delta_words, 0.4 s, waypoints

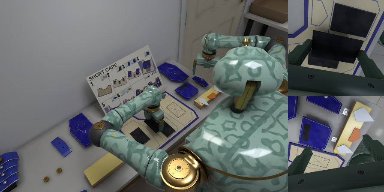R 284 778 852, 0 100 0, 96 0 -28, 110. L -15 870 602, -1 100 -2, 63 -1 -78, 99. Base. Camera 1746, -6 74 67, 100 8 0

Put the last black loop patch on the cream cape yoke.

R right 0 tipaway 0 L right 108 down 11 away 112 tipaway 1 close 6 B500500500
